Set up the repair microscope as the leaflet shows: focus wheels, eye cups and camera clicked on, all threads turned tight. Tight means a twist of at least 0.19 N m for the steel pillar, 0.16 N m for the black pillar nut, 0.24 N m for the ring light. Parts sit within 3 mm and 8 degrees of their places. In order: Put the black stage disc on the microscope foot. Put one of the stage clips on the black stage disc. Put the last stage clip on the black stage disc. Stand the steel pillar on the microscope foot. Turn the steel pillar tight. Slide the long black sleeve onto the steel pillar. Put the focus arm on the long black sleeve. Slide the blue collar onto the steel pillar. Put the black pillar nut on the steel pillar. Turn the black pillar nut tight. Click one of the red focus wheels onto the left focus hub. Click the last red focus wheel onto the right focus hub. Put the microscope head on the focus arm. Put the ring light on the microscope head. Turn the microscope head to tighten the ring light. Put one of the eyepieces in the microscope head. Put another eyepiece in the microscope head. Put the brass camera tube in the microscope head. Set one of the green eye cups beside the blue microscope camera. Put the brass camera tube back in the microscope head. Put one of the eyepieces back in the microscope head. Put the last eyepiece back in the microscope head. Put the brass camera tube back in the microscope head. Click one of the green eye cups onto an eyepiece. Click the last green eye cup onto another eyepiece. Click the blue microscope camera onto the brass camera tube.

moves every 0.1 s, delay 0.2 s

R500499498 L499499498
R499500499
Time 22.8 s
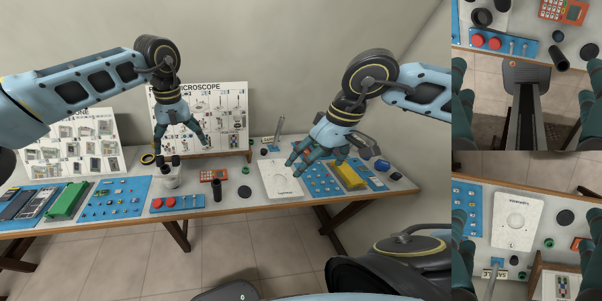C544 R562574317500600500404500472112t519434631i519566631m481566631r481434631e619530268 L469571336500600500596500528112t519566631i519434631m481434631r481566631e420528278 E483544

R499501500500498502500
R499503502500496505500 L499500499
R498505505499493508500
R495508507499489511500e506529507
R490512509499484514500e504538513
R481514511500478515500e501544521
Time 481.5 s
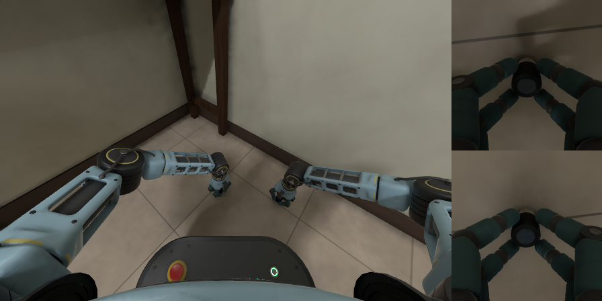C551 R566670321500600500566500425012t519487632i519515631m481516631r481485631e611573276 L495671333500600500574500567016t519516631i519485631m481485631r481515631e439576301 E500550

Rt500501499i500495500m500499500r500505500 Lt500496500i500505500m500505500r500495500
Rt500502499i500499499m500498499r500502499 Lt500496500i500500499m500505500r500495500
Rt500505498i500495497m500493497r500506497 Lt500501501i500499500m500501500r500494500
Rt500508497i500490495m500488495r500510495 Lt500499500i500503499m500502499r500498499
Rt500509496i500488494m500486494r500513494 Lt500496498i500509497m500507497r500494497
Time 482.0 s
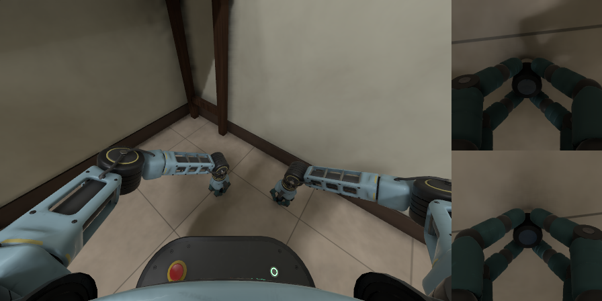C551 R566670321500600500566500425004t519491631i519511631m481513631r481489631e611573276 L495671333500600500574500567008t519512631i519487631m481490632r481510632e439576301 E500550

Ri500489495m500488495r500511495 Lt500493497i500513495m500511495r500491495
Li500511496
Ri500490496 Lm500507497
Li500510496
R500493500 L500494500
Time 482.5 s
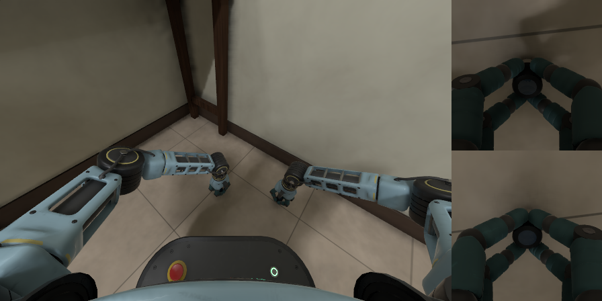C551 R566670321500600500566500425000t519494630i519509630m481510630r481491630e611573276 L495671333500600500574501567005t519511631i519490631m481493630r481507631e439576301 E500550

R500483500 L500483500i500511495m500507497r500492496
R500473499 L500473500t499494497r500491496e491482505
R499468499 L500467500e490478506
R500472500 L499472500t499493497i500512495m500508497
R499482500 L500483499i500513494m500509496r500489495
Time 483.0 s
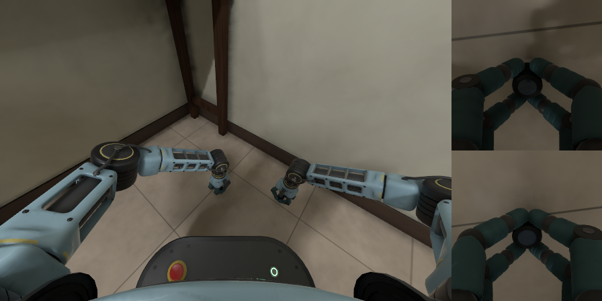C551 R566664321500600501566500425000t520495630i519509630m481509630r481491630e613571275 L495665333500600500574500567004t519510630i519490631m481493630r481507630e437573302 E500550

R500492500 L500493500t499492497m500510496
hold
hold
hold
L500498499
R500496500e499494503 L500496499e499497500
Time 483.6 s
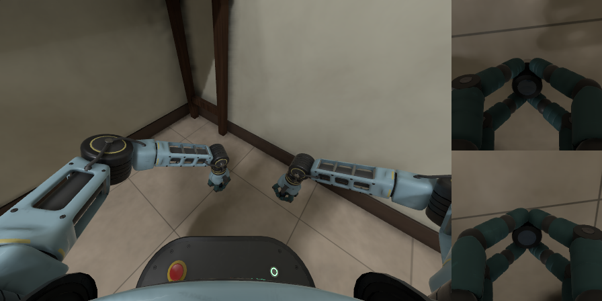C551 R566659321500600500566500425000t520495630i519509630m481509630r481491630e615568274 L495659333500600500574500567004t519510630i519490631m481494630r481507630e435568303 E500550

R500492500e499490503 L500492500e500492499
R500486500e499485502 L500487500e500488499
R500482499e499483501 L500482500e500483499
R500478500e499480500 L500478500e499479500
R500473500e500477500 L500474500e498476500
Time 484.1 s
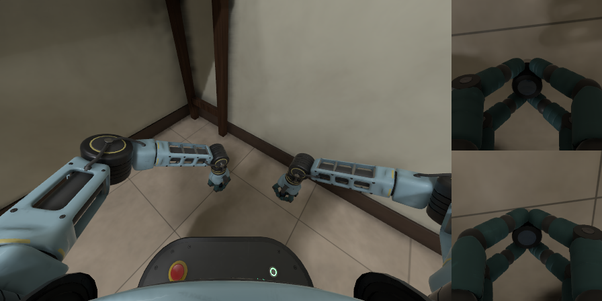C551 R566659321500600500566500425000t520495630i519509630m481509630r481491630e615568274 L495659333500600500574500567004t519510630i519490631m481494630r481507630e435569303 E500550

R500472500e500476500 L500472500e498475500
R500472500e500476500 L500473499e498475500
R500475500e500477500 L500474499e499476500
R500475500e499478500 L500476500e499477500
R500477500e499478501 L500477500e500478500
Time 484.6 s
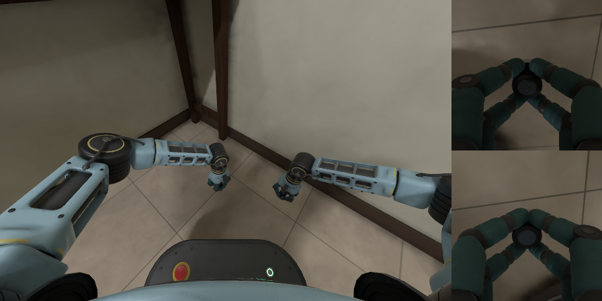C551 R566657321500600500566500425000t520495630i519509630m481509630r481491630e615568274 L495657333500600500574500567004t519510630i519490631m481494630r481507630e434568303 E500550

R500478500e499479501 L500478500e500479500
R500478500e499479501 L500478500e500479500
R500477499e499479500 L500478500e500479500
R500477499e499478500 L500477500e500478500
R500477499e499478501 L500477500e500478500
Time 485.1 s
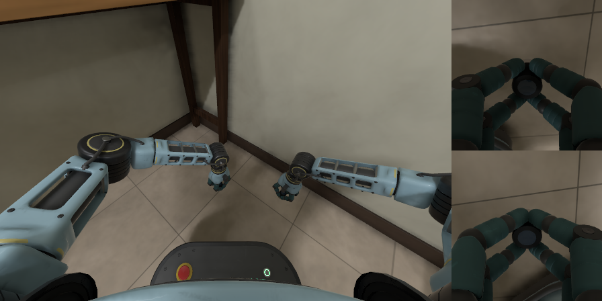C551 R566657321500600500566500425000t520495630i519509630m481509630r481491630e615567274 L495657333500600500574500567004t519510630i519490631m481494630r481507630e434568303 E500550

R500478500e499479501 L500478500e500479500
R499479500e499480501 L499480499e500480499
R500477500e499479500 L499477499e500478499
R500474500e499476500 L500474500e500475500
R500475500e499476501 L500475500e500476500
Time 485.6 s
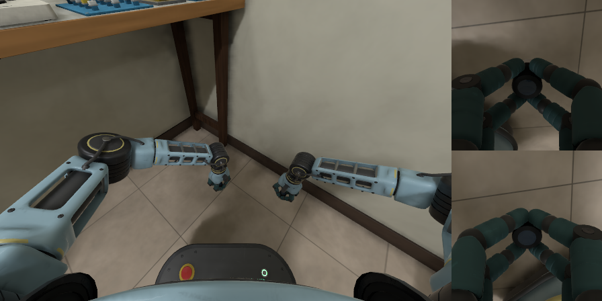C551 R566657321500600500566500425000t520495630i519509630m481509630r481491630e615568274 L495657332500600500574500567004t519510630i519490631m481494630r481507630e434568303 E500550

R499476499e499477501 L500476500e500477500
R499476499e499477501 L500477499e500478500
R500475500e499477501 L500476499e500477500
R500476500e499477501 L500476499e500477500
R500476500e499478501 L500476500e500477500
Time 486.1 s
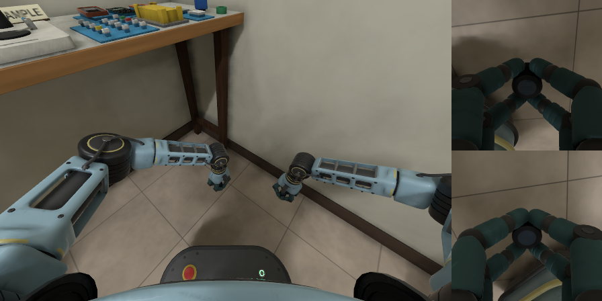C551 R565657320500600500566500425000t520495630i519509630m481509630r481491630e615568274 L495657332500600500574500567004t519510630i519490631m481494630r481507630e434568303 E500550

R500478500e499479501 L499478500e500479500
R500478500e499480500 L499478500e500479500
R500478499e499479501 L499478500e500479499
R499476499e499477501 L500476500e500477500
R499477499e499478501 L500477499e500478500
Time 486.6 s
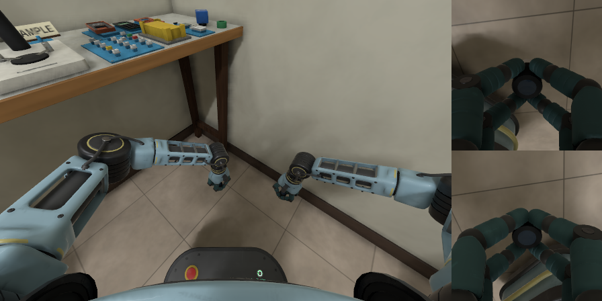C551 R566657321500600500566500425000t520495630i519509630m481509630r481491630e615568274 L495657332500600500574500567004t519510630i519490631m481494630r481507630e434568303 E500550

R500478500e499479501 L500478499e500479500
R500478500e499479500 L500478499e500479500
R500476500e499478500 L500477500e500478500
R500476499e499478501 L500477500e500478500
R500478499e499479501 L499479500e500479500
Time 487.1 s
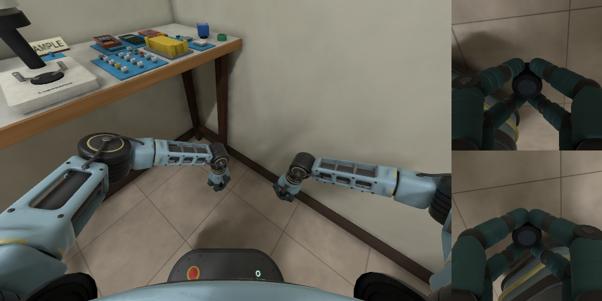C551 R566657321500600500566500425000t520495630i519509630m481509630r481491630e615568274 L495657332500600500574500567004t519510630i519490631m481494630r481507630e434568303 E500550

R500479499e499480501 L499479499e500480500
R499478500e499480501 L499478499e500479499
R499478500e498478501 L500478499e501478499
R499479500e497477502 L500479500e502478499
R500483499e498480502 L500483500e502482499
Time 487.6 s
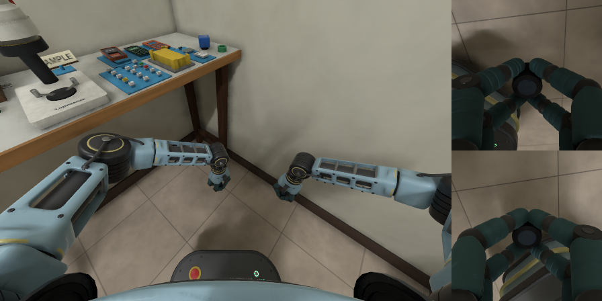C551 R566657321500600500566500425000t520495630i519509630m481509630r481491630e615568274 L495657332500600500574500567004t519510630i519490631m481494630r481507630e434568303 E500550

R500488499e498487501 L500488499e501487499
R499492499e499493501 L499493499
L499496500
hold
hold
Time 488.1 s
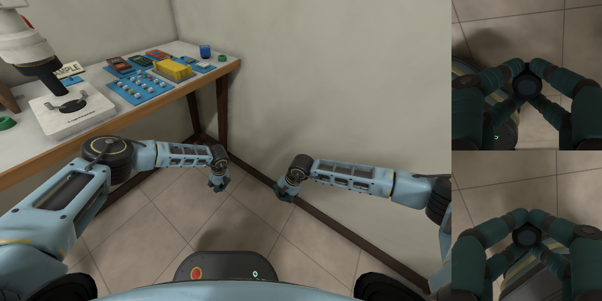C550 R566659320500600500566500425000t520495630i519509630m481509630r481491630e614568274 L495660332500600500574501567004t519510630i519490631m481494630r481507630e435569302 E500550

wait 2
R500497500 L500496499
R500493500e499495501 L500493499m500509496r500490496e500494500
R500488499e499489501 L500488499e500489500
R500483499e499484501 L499484499e500484500
R500479499e499481501 L499479499e500480500
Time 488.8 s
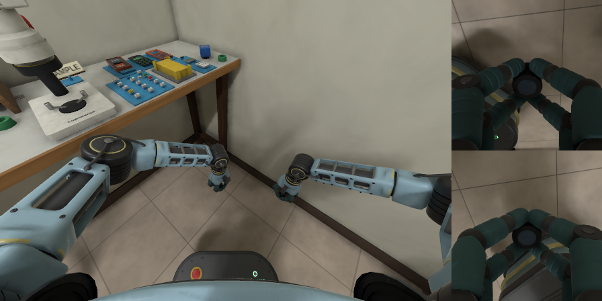C551 R566659321500600500566500425000t520495630i519509630m481509630r481491630e614567274 L495659332500600500574500567004t519510630i519490631m481494630r481507630e435568303 E500550

R499475500e499478500 L499475500e499477500
R499471500e500475500 L500471500e499474500
R499470499e500474500 L500470499e499474500
R500470499e500474500 L500471499e499473500
R500473499e499475501 L500473499e500475500
